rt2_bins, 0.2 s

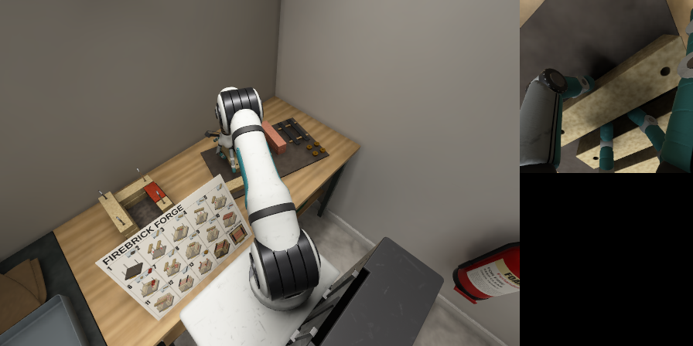R 644 -312 41, 0 0 -100, -27 -96 0, 57, tips 0 -37 147, 113 -37 129, 22 30 146, -21 30 146, -112 -37 129. Base. Camera -3 132 900, 43 -43 -80, -70 -71 0

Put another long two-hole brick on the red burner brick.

0 128 128 127 128 128 128 162 128 128 128 128 128 128 128 128 128 128 128 128 128 128 128 128 128 128
